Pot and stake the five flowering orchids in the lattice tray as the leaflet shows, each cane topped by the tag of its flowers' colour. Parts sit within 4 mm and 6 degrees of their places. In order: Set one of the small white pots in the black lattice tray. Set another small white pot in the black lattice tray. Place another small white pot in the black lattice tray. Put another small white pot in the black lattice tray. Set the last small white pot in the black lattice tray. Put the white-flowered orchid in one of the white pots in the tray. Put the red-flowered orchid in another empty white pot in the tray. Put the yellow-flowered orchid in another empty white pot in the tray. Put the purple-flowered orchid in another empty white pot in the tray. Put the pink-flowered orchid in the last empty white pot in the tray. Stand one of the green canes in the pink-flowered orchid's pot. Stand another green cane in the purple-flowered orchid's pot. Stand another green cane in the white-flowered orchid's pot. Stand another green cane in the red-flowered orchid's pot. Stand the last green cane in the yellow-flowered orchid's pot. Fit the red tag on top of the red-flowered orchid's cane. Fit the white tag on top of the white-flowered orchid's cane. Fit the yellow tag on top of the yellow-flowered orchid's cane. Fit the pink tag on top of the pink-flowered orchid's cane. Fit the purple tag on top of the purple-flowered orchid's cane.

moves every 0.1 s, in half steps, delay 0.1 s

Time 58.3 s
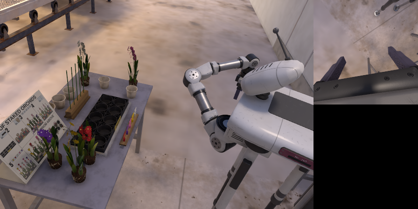C537 R657696554500600500448500414110e574662528

hold
R500494500
R500480500e500482500
R500466500e500464500
R500458500e500456500
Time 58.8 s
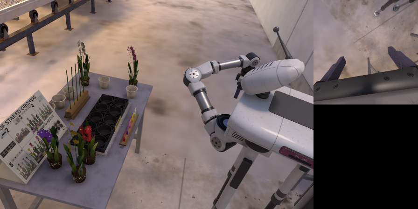C537 R657691554500600500448500414110e574658528

R500462500e500460500
R500472500e500472502
Re500488502
hold
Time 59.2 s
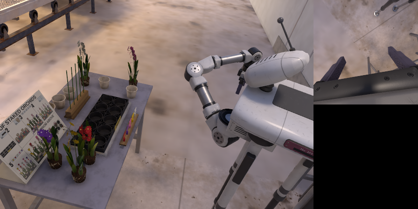C537 R657686554500600500448500414110e574652528

hold
hold
hold
R475510511499488496486
R450522522496474491500
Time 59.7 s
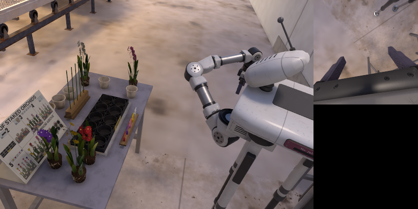C537 R656686554500600500449500414110e572653527

R426532532494464489500
R417536538495458487500
R412538541495456485500
R410538541497454483500
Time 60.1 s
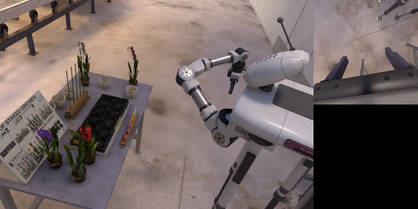C537 R641693561509600498474500403096e557661520

R410538543497454485500
R410538543499454485500
R411538545501456484500
R411538545503456484500
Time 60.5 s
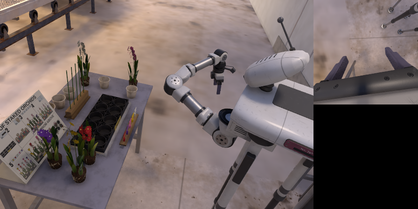C537 R624700569520598501503500400096e547668512

R409538545503454484500
R409536547505454485500
R409536547507454485500
R409538547507456485500
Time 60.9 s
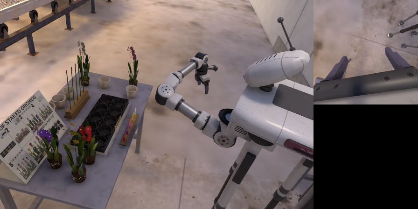C537 R605708578529595511536500407096e537676501

R408538548509456488500
R406536548509454488500
R406536548511454488500
R404536548513454488500
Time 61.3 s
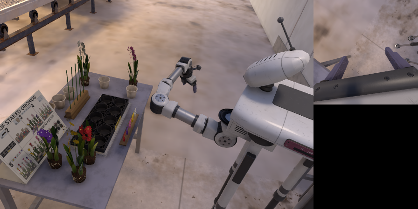C537 R585716588532591527564500423096e531684492

R404536548514454491500
R404536548514454493500
R402536547514456493500
R402536549516456493500
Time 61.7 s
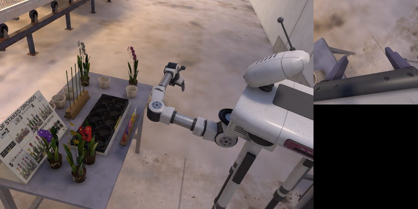C537 R562725599526584547588500452096e528693484

R400536549517454495500e498534491
R402536547517454497500
R400536547517454497500
R399536546517454497500
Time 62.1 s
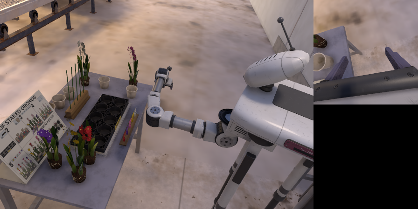C537 R541733609511577562599500483096e528699483

R399536546516454499500
R401536545516454501500
R401534545516454503500
R399534544517454506500
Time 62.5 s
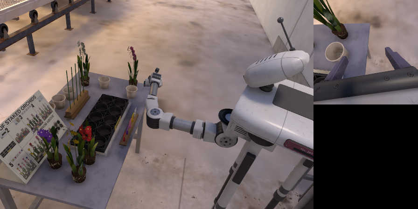C537 R519741618489570571599499517096e530704487

R399534544517454508500
R402534541515456507500
R415528536513462507500
R433522529511470506500
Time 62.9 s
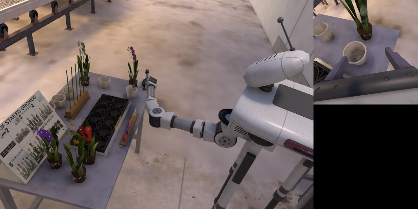C537 R500747625466562571590500544096e533708495

R464510517507482506500
R489502506
hold
R502498502
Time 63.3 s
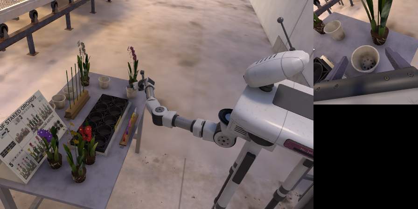C537 R491750629454557568583500556096e537711501

R499502504
R488518508
R477536514500498500500
R474548519
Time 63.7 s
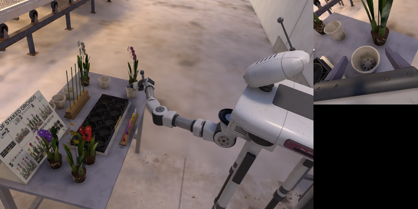C537 R490751630454557568583500556096e538711502

R477548522
R484540519
R489528516500500500497
R494518509
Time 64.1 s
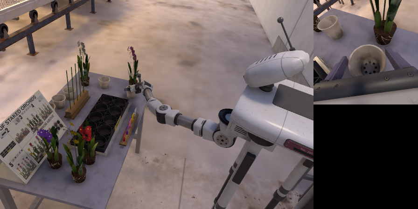C537 R485761634454558567582500557096e544714510

R497508504
hold
R500500500500498500497
hold
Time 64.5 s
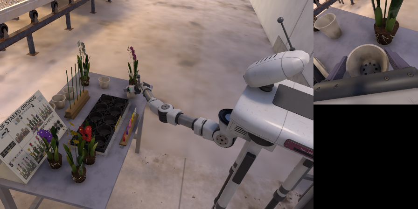C537 R484763635454558567582500557090e546715513

R500500500500500500497
hold
R500500500500500500497
hold
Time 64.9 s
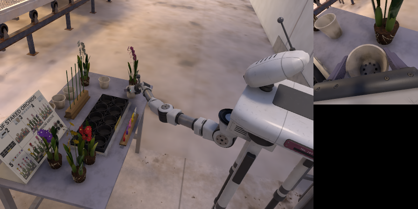C537 R484764635453558567582500557087e546715513

R500500500500500500497
hold
R498496500
R497472495
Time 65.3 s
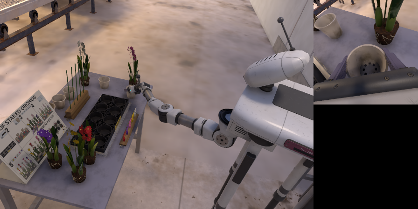C537 R484764635453558567582500557083e546715513

R493446484500498500497
R486434458500496500500
R479440434500492500500
R472454410500490500500
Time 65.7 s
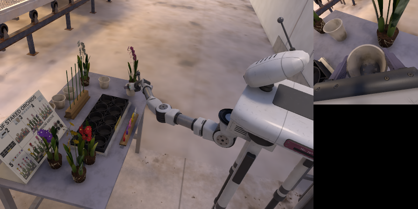C537 R482753629452557566581500559081e538711502

R470466398500492500500
R465476391500496500497e455492391
R463484390
R461492392500506498500
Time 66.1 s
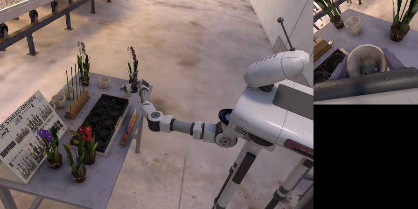C537 R476745608448557564578500563080e529710480

R461502392498512498500
R459508391498512500500
R461510392500510500500
R463512392
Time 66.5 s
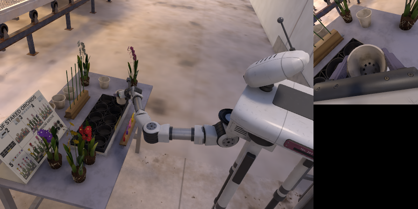C537 R469745588452557566581500558080e526710463

R463514390e507500406
R466514389e510496410
R467514391e513494417
R472514406
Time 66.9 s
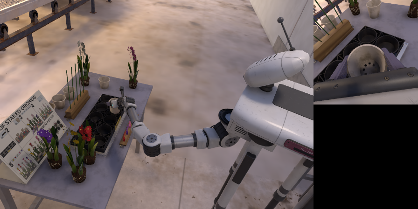C537 R461748565454557568583500556080e527710443

R478510428500498500500
R488506459
hold
hold
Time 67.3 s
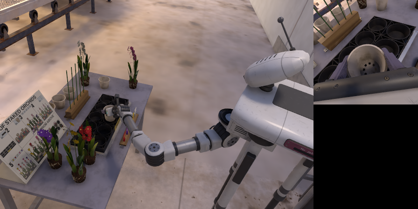C537 R457750549453557567582500557080e530710432

hold
R502522500498500500500
R504542501496500499500
R504548503
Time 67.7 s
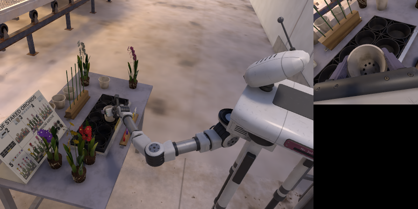C537 R457753549453558567582501557080e530712432

R500540502
R500530500
R500518500
R500508500
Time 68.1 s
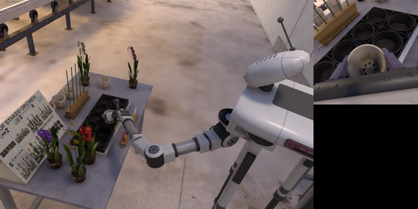C537 R457761549453559566582501557080e531716433

hold
hold
R500504500498500500516
hold
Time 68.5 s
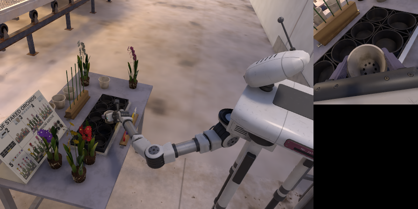C537 R457761549453559566582501557080e531716433

hold
hold
hold
hold
R500484498
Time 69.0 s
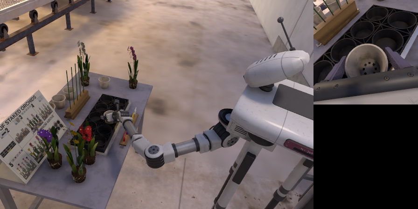C537 R457761549454559566582501557096e531716434

R503458495
R511440496
R524440505498500498500
R545454519496500497500
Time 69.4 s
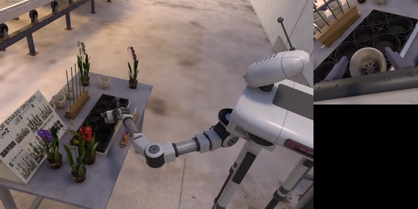C537 R458754548453559566582501557096e531713432

R565470532493502494500e493472507
R583484544489502494500
R592492550489502494500
R597498553489502492500
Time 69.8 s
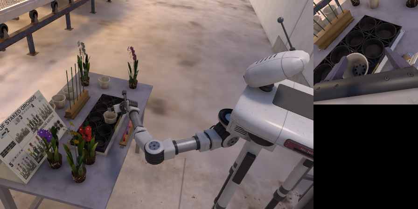C537 R471747555456564563582501557096e529707433

R597500553488500491500
R599500553486500491500
R600500551486500491500e487478565
R600500549486498489500e488474567
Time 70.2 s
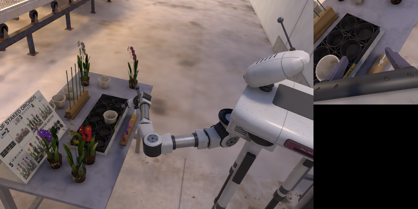C537 R494746567460572557583501556096e526704446

R601500547484496489500
R601500545482494488500
R601500543480492486500
R602498541480490486500
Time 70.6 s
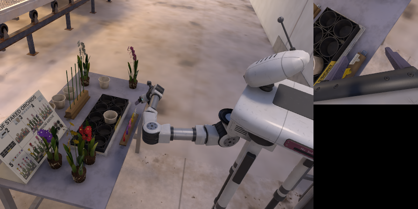C537 R512746576464580548581501559096e525700458

R602498539480488486500
R604498538479488483500
R605498536477486481500
R596498532479486481500
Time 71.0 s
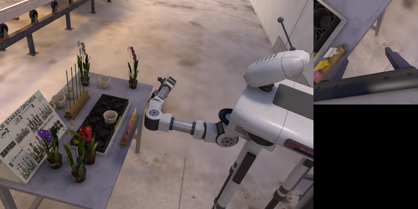C537 R537746586472591531575501566096e528696484

R580498527485488485500
R556498518490492490500
R525500507495496495500
R506500501
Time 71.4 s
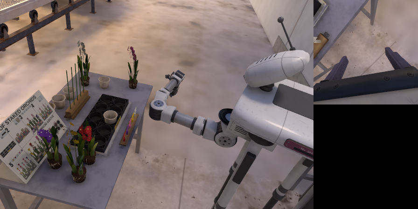C537 R552745591478596520570501571096e532695495

hold
hold
B502499501
B508497504
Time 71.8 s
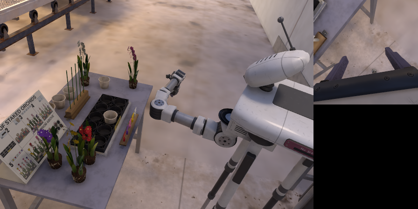C537 R552745591479596520570501572096e532695495

B516494508
B525490512
B534486516
B542483520
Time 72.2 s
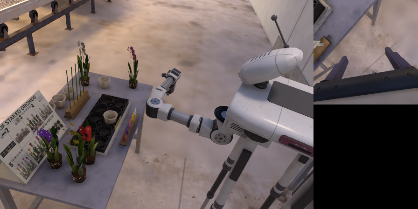C537 R541745595478596519567501574096e524695499

B548481524
R498502502 B554480526
B559478529
B563476530
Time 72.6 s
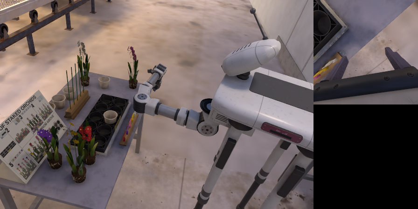C537 R517745603477596518563501578096e510695504

B565475532
B567475532
B567475533
B566475532
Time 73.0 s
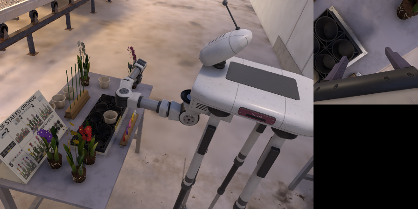C537 R478745612475596515554501584096e478695514

B564476531
B560477529
B556479527
B550481525
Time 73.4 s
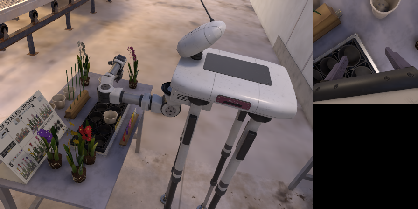C537 R449745616474596513547501588096e459695518

B544483522
B536485518
B528488513
B520492509
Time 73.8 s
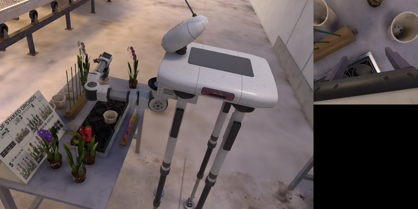C537 R426746618474596512542501591096e441695520

B511496506
hold
hold
hold
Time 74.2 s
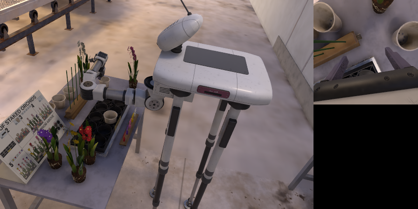C537 R421745617473596511541501591096e436695521

hold
hold
hold
hold
R508500528499488496500
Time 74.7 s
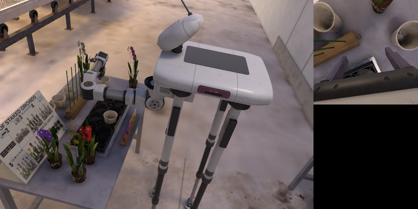C537 R421745617473596511541501591096e436695521

R517502559496476489500
R525500585493476482500
R527498597493484476500
R530496604490500471500
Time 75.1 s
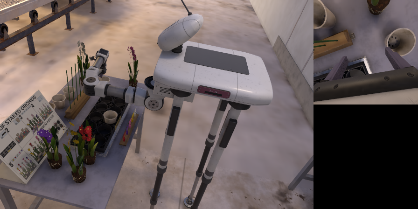C537 R425745631482598505528500596096e440695541

R528496602488516469500
R523494584490526471500
R516494561492526478500
R508496530497518487500
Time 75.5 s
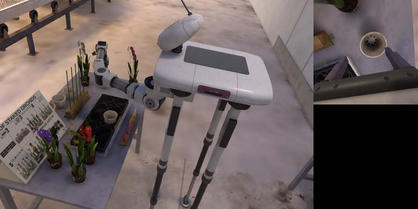C537 R431745650504600497539501592096e452693566

R502498511
hold
hold
R502530500
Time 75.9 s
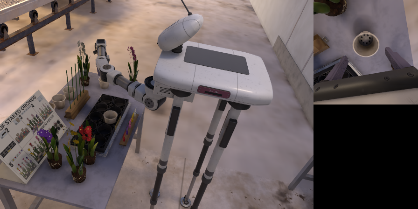C537 R432744652508600496544500590096e453693569

R506558499
R506576499
R504576499
R504564499
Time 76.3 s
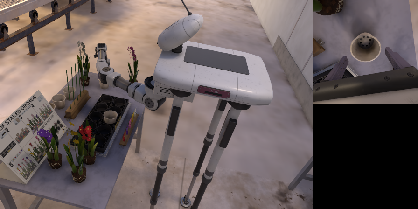C537 R432754652507600496544501590096e453698568

R502546498500500500497
R500526500
R500512500
hold
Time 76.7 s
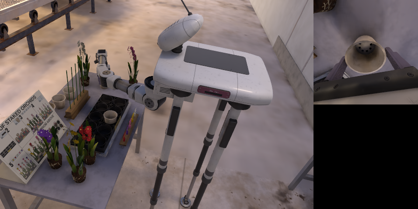C537 R433765652508600496544501590096e454703568

R500502500500500500497
R500500500
R500500500500500500497
hold
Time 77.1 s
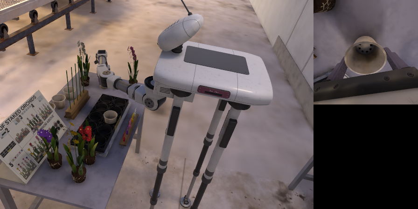C537 R433765652507600496544501590090e454703568

R500500500500500500497
hold
R500500500500500500497
hold
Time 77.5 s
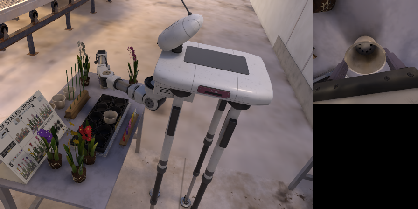C537 R433765652507600496544501590082e454703568

R500496500500500500497
R503472496
R506448491500498500500
R516440473
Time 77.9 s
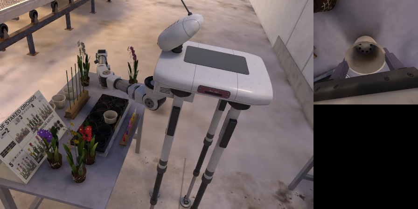C537 R433761651507600496543501590081e452701566

R526448454500496500500
R538458432500494500500e455500419
R548466418500494500497
R554476409498494498500
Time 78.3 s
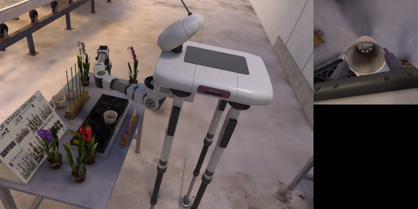C537 R439751641506600497540501591080e443700551

R556482407
R556488405498498498500
R554490405
R556496405498506498500e484488419
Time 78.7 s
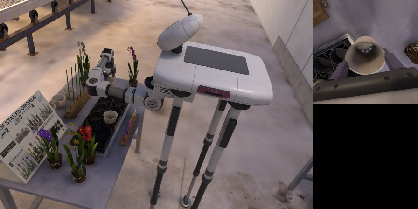C537 R449747624506600497538500592080e439700537

R558502408498512498500e488484420
R561508411498510498500e493494427
R564512415e497510434
R558512428
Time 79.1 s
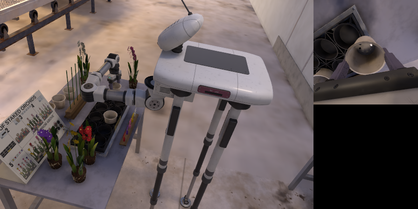C537 R461747605506600497543500590079e436699520

R548510445
R529506469
hold
hold
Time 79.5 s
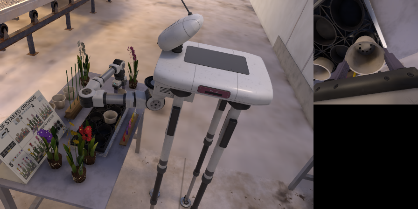C537 R471749593507600496543500590079e436701511

hold
R502526500
R502550502500500502500
R502556502
